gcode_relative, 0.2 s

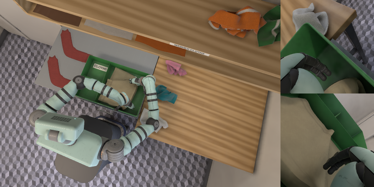R 559 -160 836, 4 7 -100, -4 100 7, 44, tips 13 11 105, 17 68 105, 4 68 105. L 374 -171 835, -2 37 -93, -3 93 37, 44, tips 13 -11 104, 17 -67 105, 3 -68 105. Base. Camera 259 -326 2073, 19 8 -98, 37 -93 0

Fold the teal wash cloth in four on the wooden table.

T1 G91 G1 X-0.2 Y-2.4 Z9.2
T2 G91 G1 X-0.1 Y-3.4 Z8.5 A0.0 B0.0 C0.0 S44.9
